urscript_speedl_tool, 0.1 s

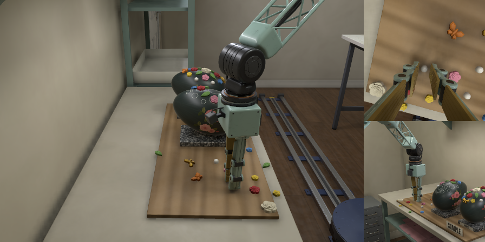R 142 546 766, 0 100 0, -14 0 99, 26. Base. Camera 1446, 0 43 90, 100 1 0

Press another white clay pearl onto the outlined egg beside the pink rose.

speedl(in_tool([0.000, 0.000, 0.000, 0.00, 0.00, 0.00]), a=5)
rq_move(240)
set_base([0.000, 0.000, 0.00])
